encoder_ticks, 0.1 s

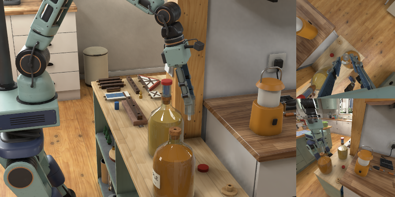R joints 12 23 -25 96 14 48 -10, 515 -291 384, 23 -14 -96, -52 -86 0, 35. Torso joints 406. Base. Camera 38 -1557 946, 24 89 -39, 97 -26 0
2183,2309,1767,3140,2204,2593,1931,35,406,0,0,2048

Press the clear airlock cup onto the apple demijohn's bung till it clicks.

2177,2248,1757,3177,2180,2617,1926,26,406,0,0,2048
